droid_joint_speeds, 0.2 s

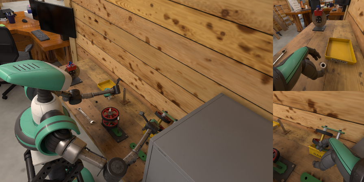R joints 64 50 -65 86 90 -47 19, 577 -147 198, -15 48 -86, 96 27 -1, 44, tips 15 17 124, 24 76 126, 6 76 125, -10 40 66, -21 39 59. L joints 40 17 -19 61 -21 -105 146, 550 417 74, 36 36 -86, 71 -70 0, 44, tips 15 -17 124, 24 -76 125, 6 -76 125, -10 -40 66, -21 -39 59. Torso joints 316. Base. Camera 6 -877 1218, 42 67 -62, 87 -49 7

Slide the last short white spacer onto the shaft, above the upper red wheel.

[0.00, -0.01, 0.00, -0.02, 0.01, 0.00, -0.02, 0.54, 0.000, 0.000, 0.000, 0.000, 0.000, 0.000, 0.000, 0.000, 0.000, 0.000, 0.000, 0.000, 0.000, 0.000, 0.000, 0.00, 0.01, 0.01, -0.03, 0.00, 0.02, 0.00, 0.54, 0.000, 0.000, 0.000, 0.000, 0.000, 0.000, 0.000, 0.000, 0.000, 0.000, 0.000, 0.000, 0.000, 0.000, 0.000, 0.000, 0.000, 0.000, 0.00]
